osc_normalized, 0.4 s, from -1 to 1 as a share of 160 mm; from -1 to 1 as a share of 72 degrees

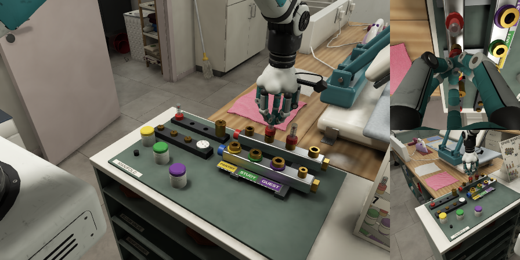R 691 -138 130, 0 0 -100, -51 86 0, 9, tips 0 -9 144, 9 -6 145, 13 4 145, -10 9 146, -9 -4 144. Base. Camera 41 -318 538, 69 46 -56, 53 -85 -3

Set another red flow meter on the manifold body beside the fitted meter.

[-0.011, -0.002, -0.029, 0.001, -0.002, 0.377, 0.74, 0.000, 0.007, -0.008, -0.009, 0.002, -0.015, 0.004, -0.016, -0.017, 0.016, 0.005, -0.010, 0.004, 0.016, -0.014, 0.000, 0.000, 0.000]
